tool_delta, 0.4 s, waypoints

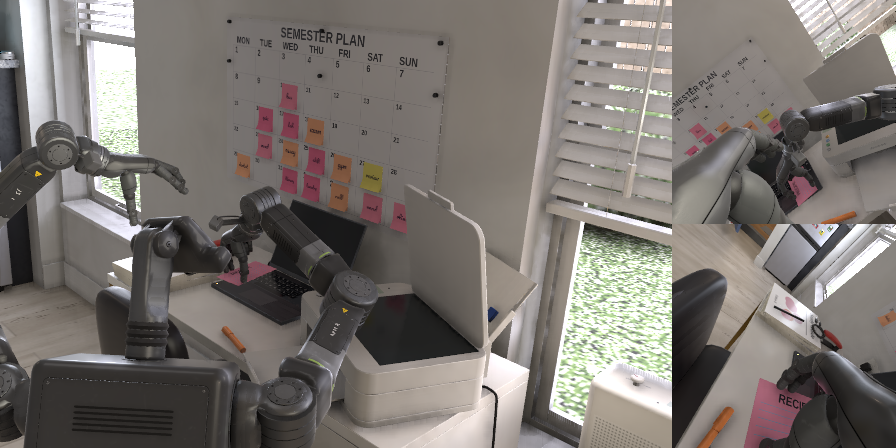R -205 629 1526, 4 100 5, -59 -2 81, 59, tips 16 9 125, 24 79 126, 6 86 126, -10 42 56, -22 41 51. L -332 406 1316, 37 90 23, -71 43 -56, 96, tips 15 12 123, 21 -106 124, 4 -106 125, -13 -107 122, -28 -104 102. Camera 794, 2 31 95, 100 -5 0

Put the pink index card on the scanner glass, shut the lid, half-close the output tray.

R438368473502500524485t500511500i500498500m500492499r500500500l500500500 L500499501
